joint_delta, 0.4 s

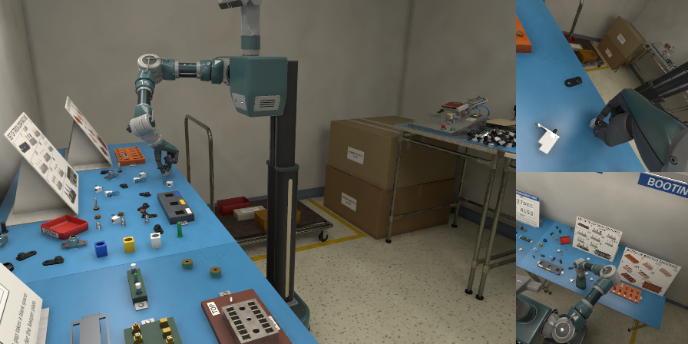R joints 95 19 -126 97 -64 83 37, 389 -76 928, 0 0 -100, -86 -50 0, 3, tips 15 32 124, 16 58 125, 6 43 71, -10 40 63, -21 39 57. Torso joints 792. Base. Camera 652 1424 1389, -39 -87 -30, -92 40 1

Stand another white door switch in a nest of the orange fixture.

R553547500547480544442497t501514496i502487495m500500496r500500496l500500497 B500500500
